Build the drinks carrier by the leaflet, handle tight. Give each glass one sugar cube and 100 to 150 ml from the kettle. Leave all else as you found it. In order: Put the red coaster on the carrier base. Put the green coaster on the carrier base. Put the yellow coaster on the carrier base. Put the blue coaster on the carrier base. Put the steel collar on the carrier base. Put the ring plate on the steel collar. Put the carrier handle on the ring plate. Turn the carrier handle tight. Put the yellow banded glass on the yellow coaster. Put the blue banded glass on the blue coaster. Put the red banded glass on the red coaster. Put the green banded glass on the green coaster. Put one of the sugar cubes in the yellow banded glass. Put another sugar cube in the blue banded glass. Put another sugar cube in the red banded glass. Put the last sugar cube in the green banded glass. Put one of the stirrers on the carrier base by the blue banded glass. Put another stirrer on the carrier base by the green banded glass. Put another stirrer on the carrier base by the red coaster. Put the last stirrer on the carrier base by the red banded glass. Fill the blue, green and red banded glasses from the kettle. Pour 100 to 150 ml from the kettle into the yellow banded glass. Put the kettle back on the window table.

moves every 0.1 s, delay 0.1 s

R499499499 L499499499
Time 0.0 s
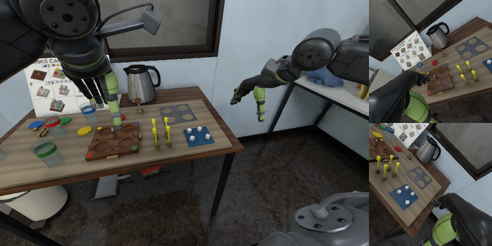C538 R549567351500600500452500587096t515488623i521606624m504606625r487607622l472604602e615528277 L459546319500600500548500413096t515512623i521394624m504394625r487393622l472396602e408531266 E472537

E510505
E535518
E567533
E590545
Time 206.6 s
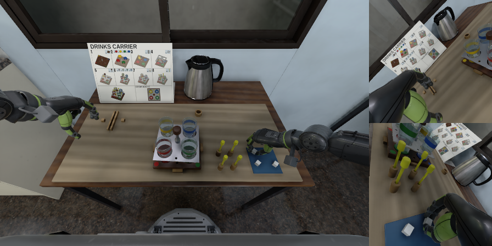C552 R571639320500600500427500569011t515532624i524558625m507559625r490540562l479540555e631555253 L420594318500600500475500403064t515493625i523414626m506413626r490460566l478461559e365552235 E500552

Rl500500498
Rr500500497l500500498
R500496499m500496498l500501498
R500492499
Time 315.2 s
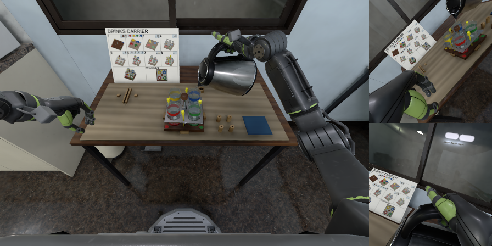C552 R531574394457581539498456590000t565596579i522544573m505541564r488540559l470549563e589584297 L420593317501600500476500403019t515470625i524436625m507436626r490460566l479461559e365551234 E500552

hold
hold
hold
hold
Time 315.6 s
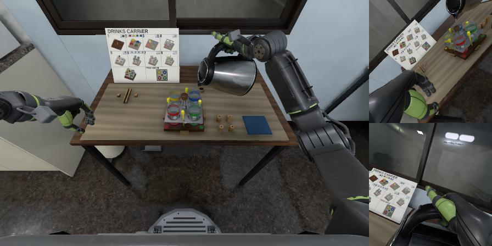C552 R531574394457581539498456590000t565596579i522544573m505541564r488540559l470549563e589584297 L420593317501600500476500403019t515470625i524436625m507436626r490460566l479461559e365551234 E500552

hold
hold
hold
hold
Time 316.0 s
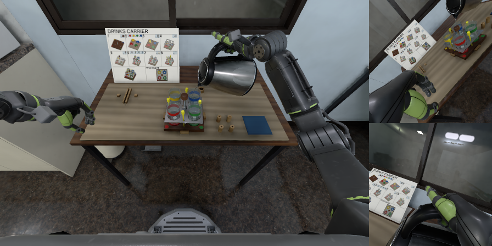C552 R531574394457581539498456590000t565596579i522544573m505541564r488540559l470549563e589584297 L420593317501600500476500403019t515470625i524436625m507436626r490460566l479461559e365551234 E500552

hold
hold
hold
hold
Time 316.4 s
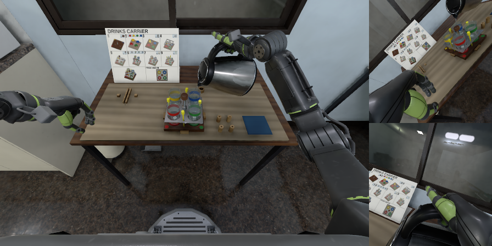C552 R531574394457581539498456590000t565596579i522544573m505541564r488540559l470549563e589584297 L420593317501600500476500403019t515470625i524436625m507436626r490460566l479461559e365551234 E500552

hold
hold
hold
hold
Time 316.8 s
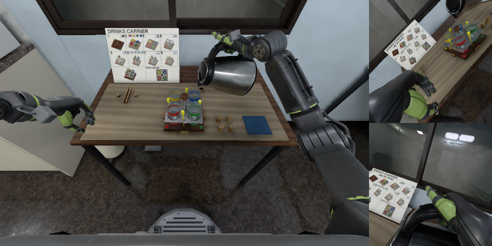C552 R532574394457581539498456590000t565596579i522544573m505541564r488540559l470549563e589584297 L420593317501600500476500403019t515470625i524436625m507436626r490460566l479461559e365551234 E500552

hold
hold
hold
hold
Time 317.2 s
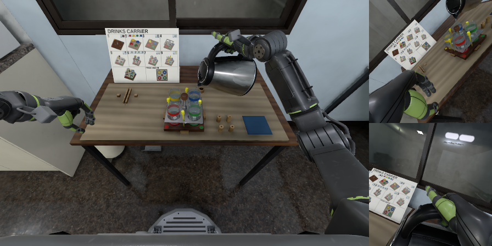C552 R532574394457581539498456590000t565596579i522544573m505541564r488540559l470549563e589584297 L420593317501600500476500403019t515470625i524436625m507436626r490460566l479461559e365551234 E500552

hold
hold
hold
hold
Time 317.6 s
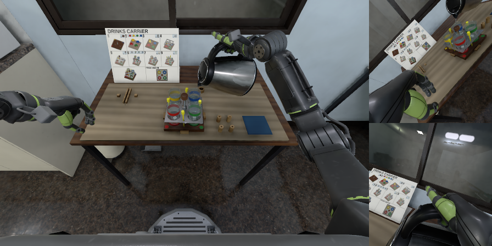C552 R531574394457581539498456590000t565596579i522544573m505541564r488540559l470549563e589584297 L420593317501600500476500403019t515470625i524436625m507436626r490460566l479461559e365551234 E500552

hold
hold
hold
hold
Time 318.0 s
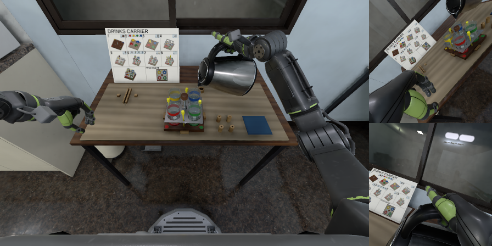C552 R531574394457581539498456590000t565596579i522544573m505541564r488540559l470549563e589584297 L420593317501600500476500403019t515470625i524436625m507436626r490460566l479461559e365551234 E500552

hold
hold
hold
hold
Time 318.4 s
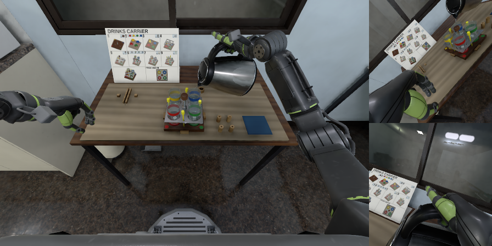C552 R531574394457581539498456590000t565596579i522544573m505541564r488540559l470549563e589584297 L420593317501600500476500403019t515470625i524436625m507436626r490460566l479461559e365551234 E500552

hold
hold
hold
hold
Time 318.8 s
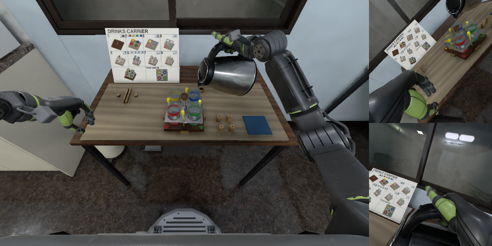C552 R531574394457581539498456590000t565596579i522544573m505541564r488540559l470549563e589584297 L420593317501600500476500403019t515470625i524436625m507436626r490460566l479461559e365551234 E500552

hold
hold
hold
hold
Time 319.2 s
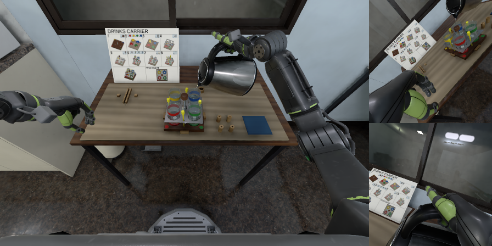C552 R531574394457581539498456590000t565596579i522544573m505541564r488540559l470549563e589584297 L420593317501600500476500403019t515470625i524436625m507436626r490460566l479461559e365551234 E500552

hold
hold
hold
hold
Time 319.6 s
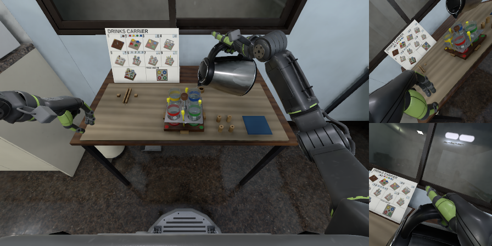C552 R532574394457581539498456590000t565596579i522544573m505541564r488540559l470549563e589584297 L420593317501600500476500403019t515470625i524436625m507436626r490460566l479461559e365551234 E500552

hold
hold
hold
hold
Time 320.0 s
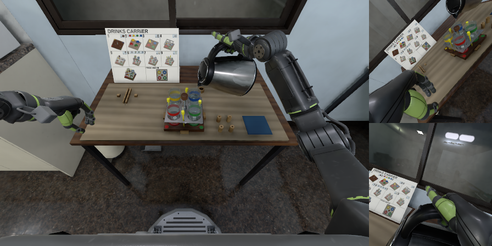C552 R531574394457581539498456590000t565596579i522544573m505541564r488540559l470549563e589584297 L420593317501600500476500403019t515470625i524436625m507436626r490460566l479461559e365551234 E500552

hold
hold
hold
hold
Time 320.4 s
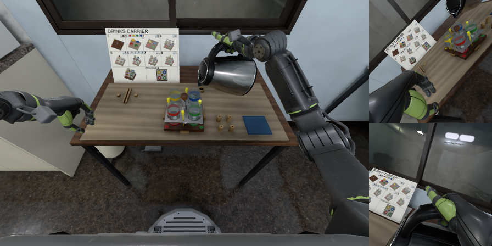C552 R532574394457581539498456590000t565596579i522544573m505541564r488540559l470549563e589584297 L420593317501600500476500403019t515470625i524436625m507436626r490460566l479461559e365551234 E500552

hold
hold
hold
hold
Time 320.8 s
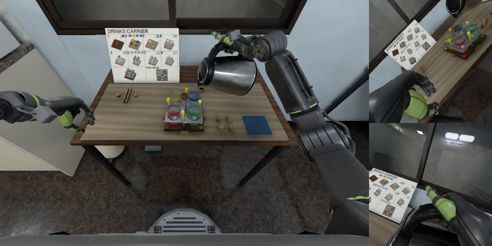C552 R532574394457581539498456590000t565596579i522544573m505541564r488540559l470549563e589584297 L420593317501600500476500403019t515470625i524436625m507436626r490460566l479461559e365551234 E500552

hold
hold
hold
hold
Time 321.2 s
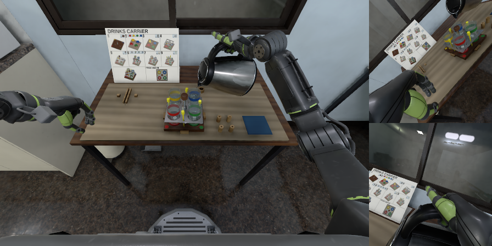C552 R531574394457581539498456590000t565596579i522544573m505541564r488540559l470549563e589584297 L420593317501600500476500403019t515470625i524436625m507436626r490460566l479461559e365551234 E500552

hold
hold
hold
hold
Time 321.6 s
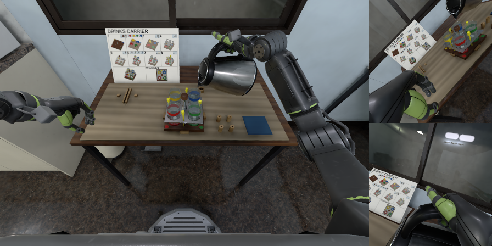C552 R532574394457581539498456590000t565596579i522544573m505541564r488540559l470549563e589584297 L420593317501600500476500403019t515470625i524436625m507436626r490460566l479461559e365551234 E500552

hold
hold
hold
hold
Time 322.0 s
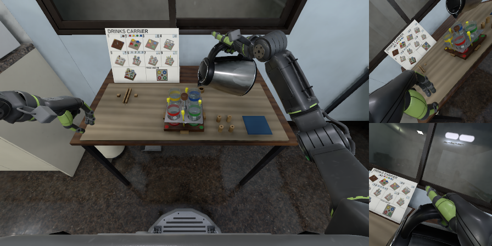C552 R532574394457581539498456590000t565596579i522544573m505541564r488540559l470549563e589584297 L420593317501600500476500403019t515470625i524436625m507436626r490460566l479461559e365551234 E500552

hold
hold
hold
hold
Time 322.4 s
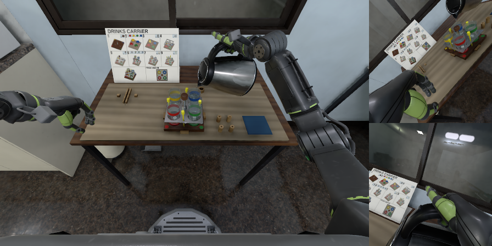C552 R532574394457581539498456590000t565596579i522544573m505541564r488540559l470549563e589584297 L420593317501600500476500403019t515470625i524436625m507436626r490460566l479461559e365551234 E500552

hold
hold
hold
hold
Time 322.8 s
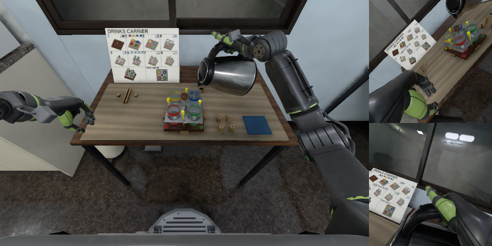C552 R531574394457581539498456590000t565596579i522544573m505541564r488540559l470549563e589584297 L420593317501600500476500403019t515470625i524436625m507436626r490460566l479461559e365551234 E500552

hold
R500495498
R500495498499500496500
R500495497
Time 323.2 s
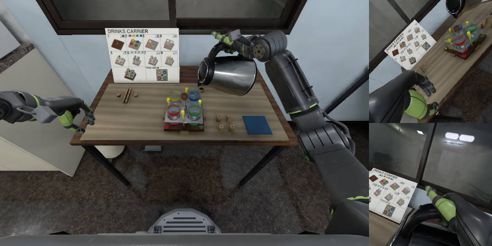C552 R531574394457581539498456590000t565596579i522544573m505541564r488540559l470549563e589584297 L420593317501600500476500403019t515470625i524436625m507436626r490460566l479461559e365551234 E500552

R500494497
R500495498500500497500
hold
hold
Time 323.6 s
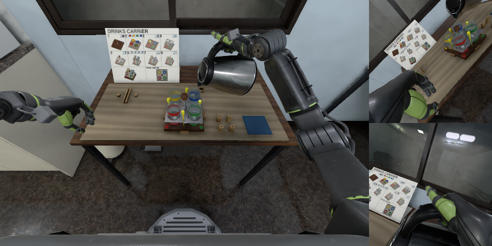C552 R531574394458582539497456590000t565596579i522544573m505541564r488540559l470549563e588584297 L420593317501600500476500403019t515470625i524436625m507436626r490460566l479461559e365551234 E500552

hold
R501495497
hold
hold
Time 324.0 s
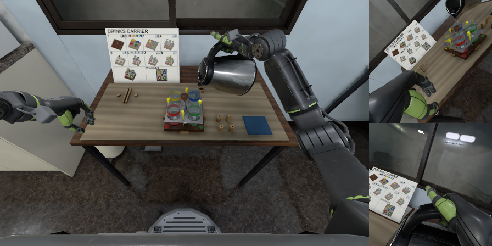C552 R531574394458582539497456590000t565596579i522544573m505541564r488540559l470549563e588584297 L420593317501600500476500403019t515470625i524436625m507436626r490460566l479461559e365551234 E500552

R503496498499500499500
R504497499499500500500
R507499499499500502500
R509501499499500504500
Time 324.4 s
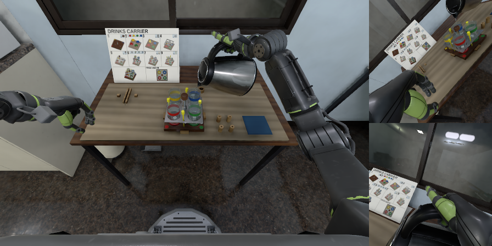C552 R532574394457582539498456590000t565596579i522544573m505541564r488540559l470549563e589584297 L420593317501600500476500403019t515470625i524436625m507436626r490460566l479461559e365551234 E500552

R510502499499500504500
R509501499499500504500
R507500499499500503500
R505499498499500502500
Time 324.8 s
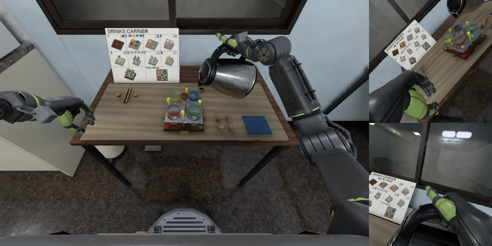C552 R535577394449578538502458591000t565596579i522544573m505541564r488540559l470549563e590587294 L420593317501600500476500403019t515470625i524436625m507436626r490460566l479461559e365551234 E500552

R503497496
R501497493
R500495487
R500495482
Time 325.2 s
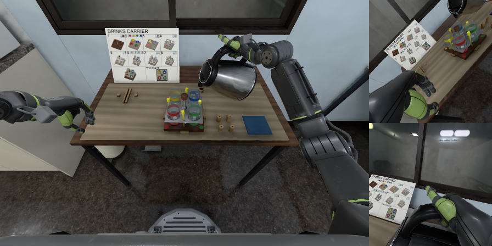C552 R536577394446576537504458591000t565596579i522544573m505541564r488540559l470549562e591588293 L420593317501600500476500403019t515470625i524436625m507436626r490460566l479461559e365551234 E500552

R500495476499500498500
R500496472
R500496470
R500496471
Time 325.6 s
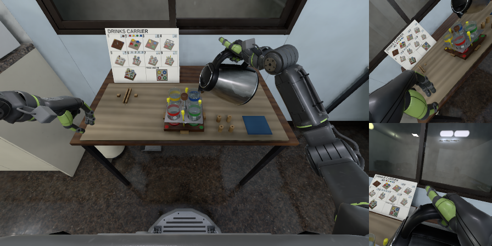C552 R535577384446576537504458591000t565596579i522544573m505541564r488540559l470549562e595591288 L420593317501600500476500403019t515470625i524436625m507436626r490460566l479461559e365551234 E500552

R500495474
R500496477
R500496483
R500496489
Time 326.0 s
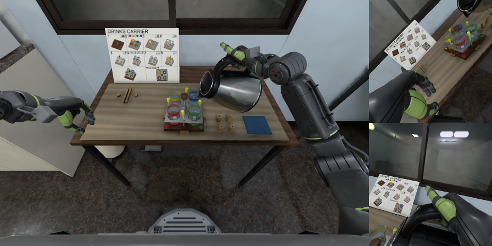C552 R535577374446576537504458591000t565596579i522544573m505541564r488540559l470549562e600594283 L420593317501600500476500403019t515470625i524436625m507436626r490460566l479461559e365551234 E500552

hold
Rl500500498
hold
hold
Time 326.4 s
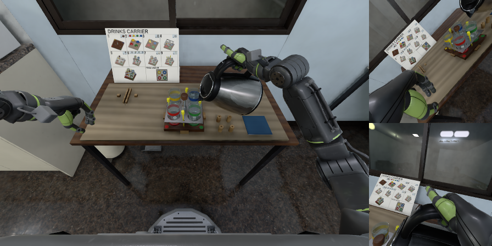C552 R535577371446576537504459591000t565596579i522544573m505541564r488540559l470549562e601594282 L420593317501600500476500403019t515470625i524436625m507436626r490460566l479461559e365551234 E500552

hold
hold
hold
hold
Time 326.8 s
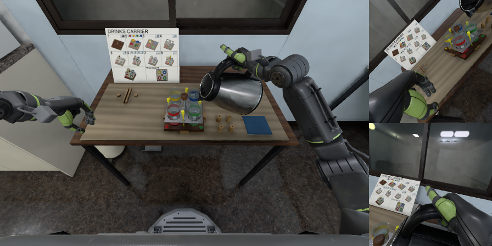C552 R535577371446576537504459591000t565596579i522544573m505541564r488540559l470548562e601594282 L420593317501600500476500403019t515470625i524436625m507436626r490460566l479461559e365551234 E500552

hold
hold
hold
hold
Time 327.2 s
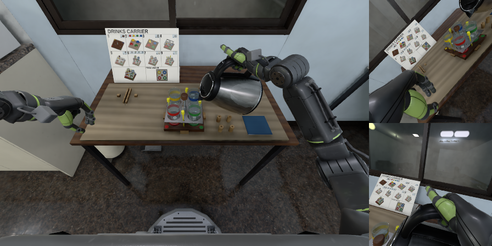C552 R535577371446576537504459591000t565596579i522544573m505541564r488540559l470548562e601594282 L420593317501600500476500403019t515470625i524436625m507436626r490460566l479461559e365551234 E500552

hold
hold
R500495498500500497500
R498494497500500495500
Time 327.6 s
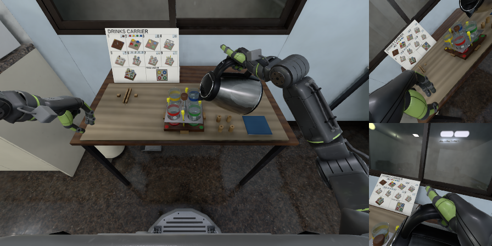C552 R535577371446576537504459591000t565596579i522544573m505541564r488540559l470548562e601594282 L420593317501600500476500403019t515470625i524436625m507436626r490460566l479461559e365551234 E500552

R496492497500500493500
R495491497499500492500
R495491497499500491500
R495491497500499491500
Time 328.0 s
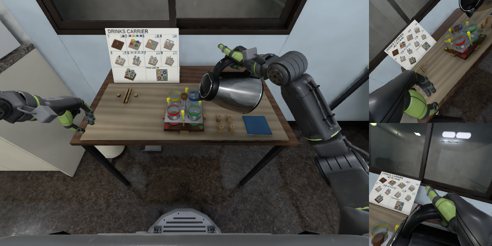C552 R533576371451579537501458591000t565596579i522544573m505541564r488540559l470548562e599592284 L420593317501600500476500403019t515470625i524436625m507436626r490460566l479461559e365551234 E500552

R495492497500499492500
R496494497499500493500
R498494497
R499494497500500496500
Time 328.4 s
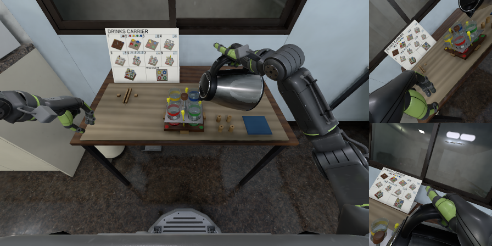C552 R531575370458583537497458591000t565596579i522544573m505541564r488540559l470548562e598590287 L420593317501600500476500403019t515470625i524436625m507436626r490460566l479461559e365551234 E500552

R499495497500500496500
R499495498500500495500
R499494498
R499494498500500496500
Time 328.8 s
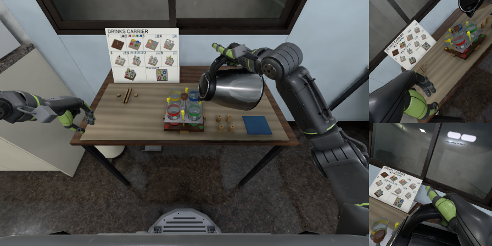C552 R530574370460584537496458591000t565596579i522544572m505541564r488540559l470548562e597589288 L420593317501600500476500403019t515470625i524436625m507436626r490460566l479461559e365551234 E500552

R499495497500500496500
R499495497500500496500
R499494498500500496500
R499494498500500496500
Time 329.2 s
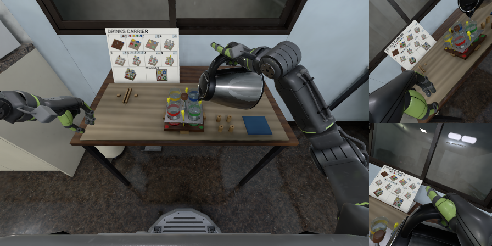C552 R529574370462584538495457590000t565596579i522544572m505541564r488540559l470548562e597589289 L420593317501600500476500403019t515470625i524436625m507436626r490460566l479461559e365551234 E500552

R500495498500500495500
R500495497
R500494497
R499495498499500497500
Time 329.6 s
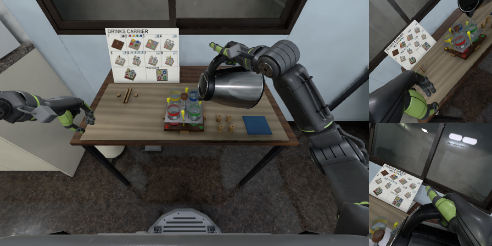C552 R529573370464585538494457590000t565596579i522544572m505541564r488540559l470548562e596588290 L420593317501600500476500403019t515470625i524436625m507436626r490460566l479461559e365551234 E500552

hold
hold
R501496498500500497500
hold
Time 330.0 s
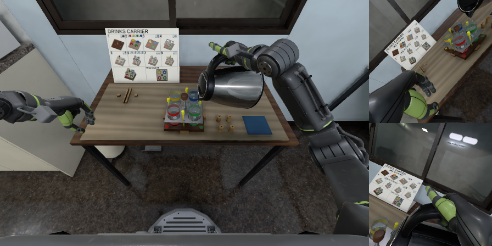C552 R528573370464585538494457590000t565596579i522544572m505541564r488540559l470548562e596588290 L420593317501600500476500403019t515470625i524436625m507436626r490460566l479461559e365551234 E500552

hold
hold
hold
hold
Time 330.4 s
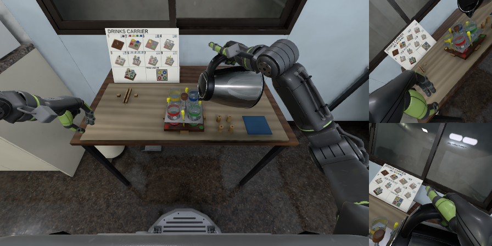C552 R528573370465585538494457590000t565596579i522544572m505541564r488540559l470548562e596588290 L420593317501600500476500403019t515470625i524436625m507436626r490460566l479461559e365551234 E500552

hold
hold
hold
hold
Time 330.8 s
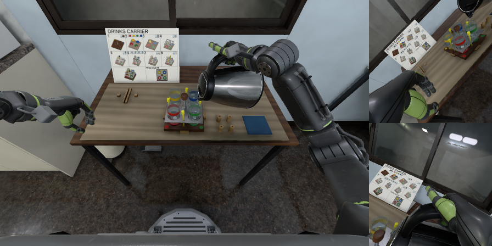C552 R528573370465585538494457590000t565596579i522544572m505541564r488540559l470548562e596588290 L420593317501600500476500403019t515470625i524436625m507436626r490460566l479461559e365551234 E500552

hold
hold
hold
hold
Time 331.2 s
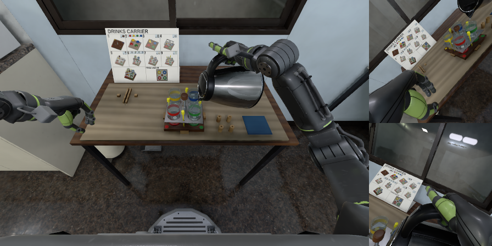C552 R528573370465585538494457590000t565596579i522544572m505541564r488540559l470548562e596588290 L420593317501600500476500403019t515470625i524436625m507436626r490460566l479461559e365551234 E500552

hold
hold
hold
hold
